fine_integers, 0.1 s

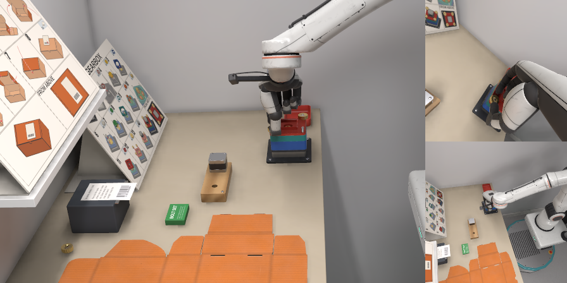R 510 -210 884, -1 -4 -100, 12 -99 4, 13, tips 24 42 155, 25 91 157, 9 62 105, -14 57 94, -30 55 84. Base. Camera 423 1434 1677, 13 -89 -44, -99 -11 -9
50955,-20982,88426,30980,1805,-207,1334,2422,4178,15459,2458,9122,15654,926,6162,10502,-1413,5731,9369,-3050,5544,8449,0,0,0

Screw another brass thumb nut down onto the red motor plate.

50946,-20999,88377,30023,7666,199,655,2419,4641,15461,2458,8648,15654,923,6174,10527,-1416,5729,9370,-3022,5567,8497,2,5,1
